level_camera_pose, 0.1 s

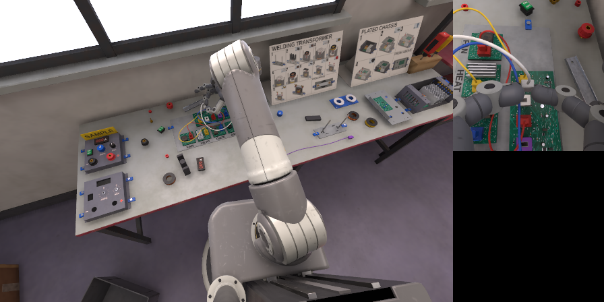R -100 741 676, -72 67 -17, -26 -4 96, 7, tips 0 -17 159, 30 94 176, 0 13 161, -30 94 176. Base. Camera 852, 0 87 50, 100 0 0
R475685419428567483474496596007t500500500i500500500m500500500r500500500 B500500500

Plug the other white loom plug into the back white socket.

R475688419428567484474495596000t500513493i500498501m500480488r500498501
